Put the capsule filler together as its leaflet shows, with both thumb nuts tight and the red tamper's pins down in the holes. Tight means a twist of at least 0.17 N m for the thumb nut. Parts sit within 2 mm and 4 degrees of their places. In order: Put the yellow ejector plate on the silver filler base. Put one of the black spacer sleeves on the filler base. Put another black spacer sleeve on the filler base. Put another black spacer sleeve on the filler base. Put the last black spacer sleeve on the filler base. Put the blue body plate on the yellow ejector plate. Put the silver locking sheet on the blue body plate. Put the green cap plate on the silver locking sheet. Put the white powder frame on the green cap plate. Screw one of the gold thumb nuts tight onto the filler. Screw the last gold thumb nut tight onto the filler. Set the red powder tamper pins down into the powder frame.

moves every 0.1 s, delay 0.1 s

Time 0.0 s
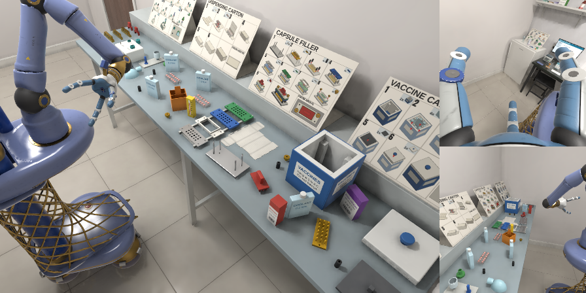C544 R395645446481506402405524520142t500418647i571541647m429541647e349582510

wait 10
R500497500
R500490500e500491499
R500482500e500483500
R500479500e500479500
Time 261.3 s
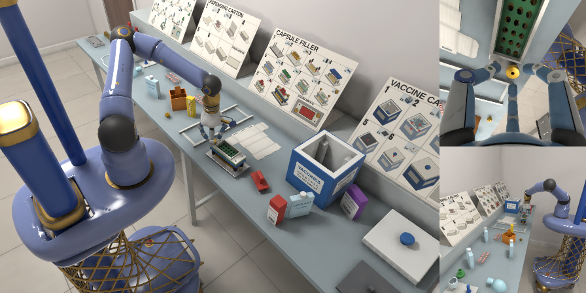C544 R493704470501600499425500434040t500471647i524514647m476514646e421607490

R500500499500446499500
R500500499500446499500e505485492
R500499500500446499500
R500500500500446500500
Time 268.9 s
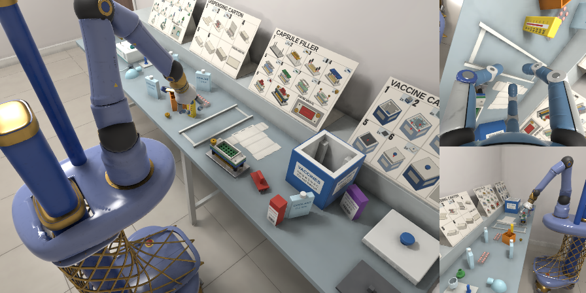C544 R469690506520590540566458562038t500473647i524513646m476514647e421568447

R474500528500482496500
R473501527498482497500e486507513
R473502526494483499500
R473504524491483500500
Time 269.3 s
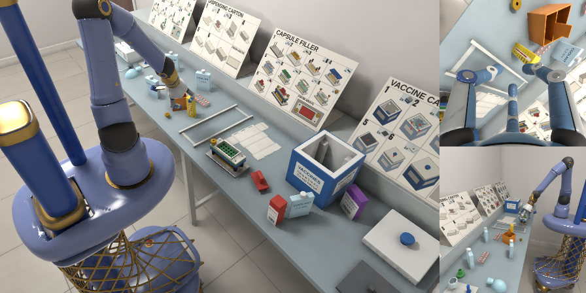C544 R457690518513591541545458579038t500473647i524513646m476514647e415571452

R475506522489485500500
R477507520487486501500
R477509519486487501500e475525528
R478512519486487501500e479527528
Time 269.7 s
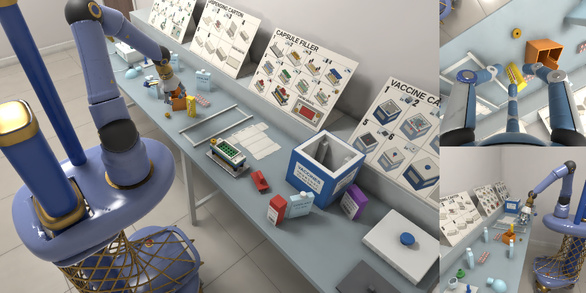C544 R446694527505597524526475593038t500473647i524513646m476514647e404580463

R478517519487487501500e485529529
R479522517487488501500
R483529514488488501500
R489533510491489501500
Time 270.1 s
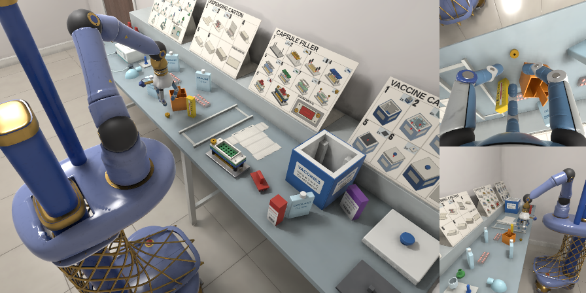C544 R437704534501600505508495600038t500473647i524513646m476514647e399593476

R494530506495493501500
R497523502499496500500
R499513500
R500505500
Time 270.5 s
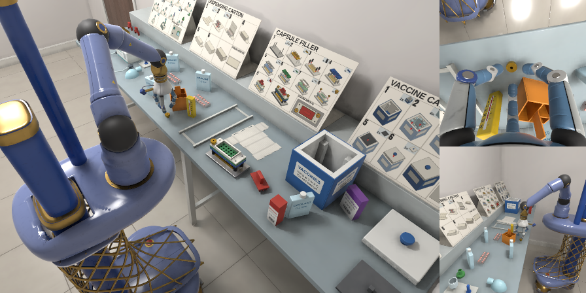C544 R435714535500600500500500600038t500473647i524513646m476514647e399600482

hold
hold
hold
R502506500
R504512500e502509506
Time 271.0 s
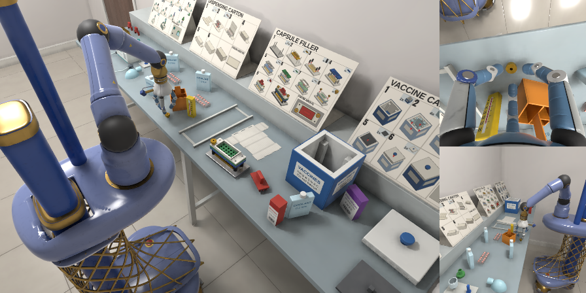C544 R435715535500600500501500600038t500473647i524513646m476514647e400601482

R504516500e501511507
R501517500e502510507
R500513500e502508506
R500507500e501504503
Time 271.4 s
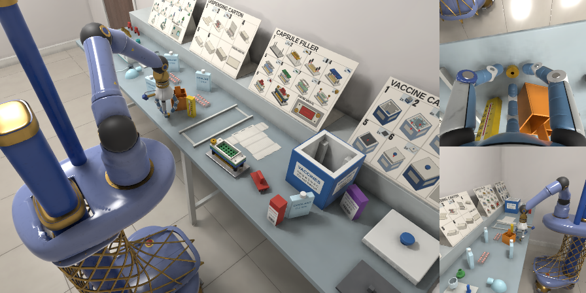C544 R436722535500600500501500600038t500473647i524513646m476514647e400605485

R500503499e500502501
hold
R500500500
hold
